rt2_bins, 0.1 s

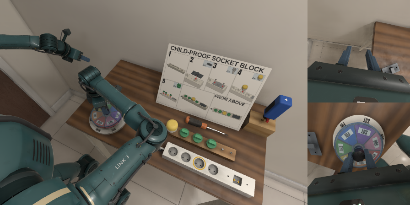R 380 60 79, 0 0 -100, -59 -81 0, 31. L 523 363 125, 58 9 -81, 15 -99 0, 42. Base. Camera 202 -364 692, 45 35 -82, 60 -80 -1

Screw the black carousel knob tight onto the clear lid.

0 127 128 128 127 128 87 206 128 128 128 128 128 128 159 128 128 128
